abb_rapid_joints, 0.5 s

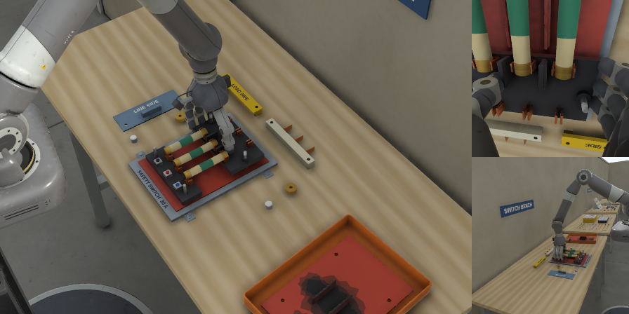R joints -19 48 -2 104 -21 35 -79, 571 122 921, 1 -14 -99, -14 98 -14, 118, tips 0 -72 177, 30 69 178, 0 69 178, -30 70 178. Torso joints 909. Base. Camera 136 -1093 2293, 25 61 -75, 91 -42 -4
MoveAbsJ [-18.9,48.0,-1.8,104.1,-21.4,35.2,-78.6], vmax, fine, tool0;
g_MoveTo 118.1;
Set_thumb [0.0,-72.4,176.6];
Set_index [30.3,68.5,178.2];
Set_middle [0.0,69.0,178.1];
Set_ring [-30.3,69.6,178.1];
Set_torso [909.2];
Set_base [0.0,0.0,0.0];

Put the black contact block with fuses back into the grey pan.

MoveAbsJ [-19.5,49.2,-2.3,103.7,-21.5,34.5,-77.7], vmax, fine, tool0;
g_MoveTo 103.6;
Set_thumb [0.0,-25.5,173.6];
Set_index [30.3,41.4,178.3];
Set_middle [0.0,41.9,178.1];
Set_ring [-30.3,42.4,178.2];
